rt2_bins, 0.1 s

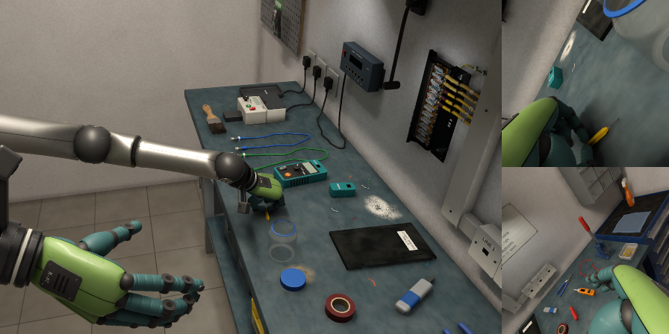R 525 -249 393, 70 59 -40, 57 -80 -17, 96, tips 15 -12 123, 21 106 124, 4 106 125, -13 107 122, -28 104 102. L 782 296 2, 3 34 -94, -100 -2 -4, 0, tips 18 -35 106, 19 -53 108, 6 -45 65, -10 -42 57, -22 -41 52. Camera 554 -650 784, 16 82 -55, 99 -17 3

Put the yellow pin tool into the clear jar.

0 128 128 128 128 128 128 0 128 128 128 128 128 128 128 128 128 128 128 128 128 128 128 128 128 128 128 128 128 254 128 130 129 128 126 129 128 128 128 128 128 128 128 128 128
